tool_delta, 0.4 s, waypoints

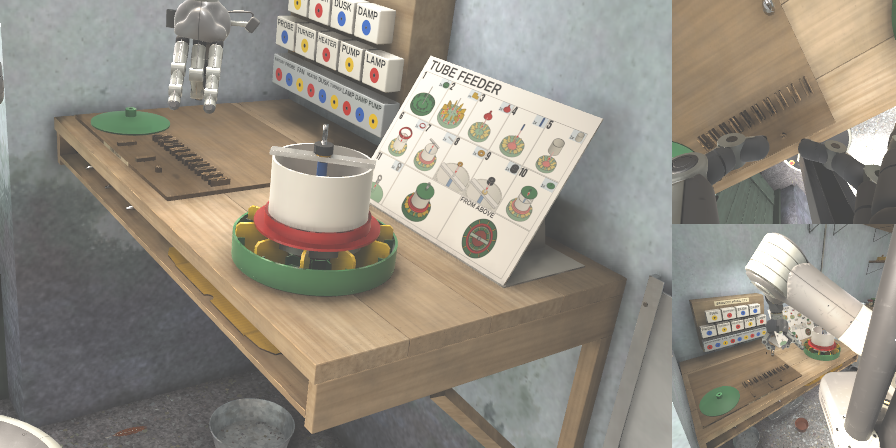R -213 429 1543, 1 100 -4, 2 -4 -100, 30, tips 0 -28 158, 30 123 159, 0 25 160, -30 125 157. Camera 1433, 4 40 92, 100 -10 0

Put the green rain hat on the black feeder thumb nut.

R419377536499501465501t500500500i500503498m500500500r500500500
